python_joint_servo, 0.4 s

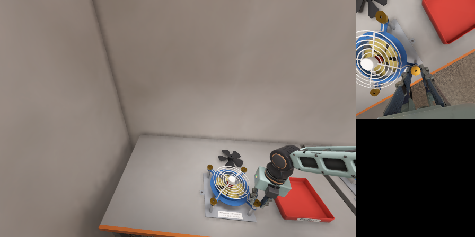R joints 83 43 66 134 -61 45 -136, 334 -156 935, 0 0 -100, -27 -96 0, 27. Torso joints 423. Base. Camera 8 144 1575, 81 9 -59, 11 -99 0
arm.servo_j([1.450, 0.742, 1.146, 2.337, -1.073, 0.779, -2.380])
arm.gripper.move(0.027)
torso.move(0.423)
base.move(0.000, 0.000, 0.000)

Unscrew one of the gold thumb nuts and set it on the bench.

arm.servo_j([1.399, 0.622, 1.020, 2.255, -0.853, 0.724, -1.804])
arm.gripper.move(0.019)
